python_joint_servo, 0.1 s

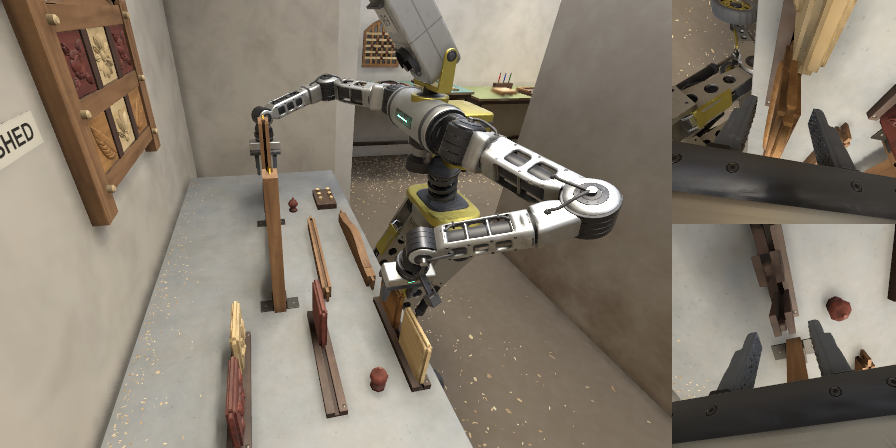R joints 92 53 -107 82 94 -75 -62, 499 -335 161, 0 0 -100, -100 0 0, 50. L joints 100 110 -129 128 89 -62 -75, 218 347 108, 0 -35 -94, 100 0 0, 55. Torso joints 387. Base. Camera 509 930 695, -19 -83 -53, -98 21 3
right.servo_j([1.610, 0.929, -1.868, 1.429, 1.637, -1.311, -1.087])
right.gripper.move(0.050)
left.servo_j([1.737, 1.927, -2.250, 2.237, 1.548, -1.087, -1.316])
left.gripper.move(0.055)
torso.move(0.387)
base.move(0.000, 0.000, 0.000)

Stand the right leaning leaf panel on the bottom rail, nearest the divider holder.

left.servo_j([1.736, 1.926, -2.249, 2.237, 1.549, -1.087, -1.317])
left.gripper.move(0.017)
